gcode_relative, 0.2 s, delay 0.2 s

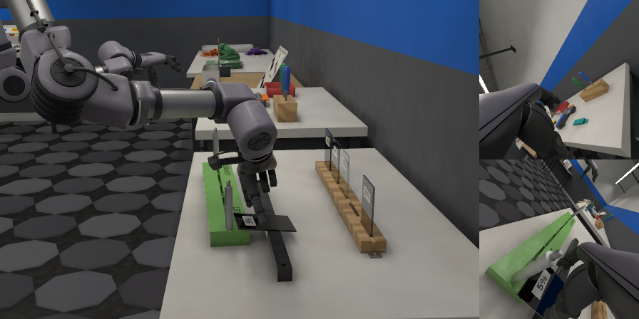R 429 -444 64, 19 -8 -98, 40 91 0, 92, tips 15 -8 124, 25 98 127, 5 101 126, -11 40 66, -27 37 59. L 599 334 226, 55 25 -80, -80 -11 -59, 96, tips 15 12 123, 26 -105 124, 5 -106 125, -16 -106 122, -40 -102 103. Base. Camera -152 -1309 472, 51 81 -28, 85 -53 -2

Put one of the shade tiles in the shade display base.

T1 G91 G1 X-0.1 Y1.2 Z-8.1
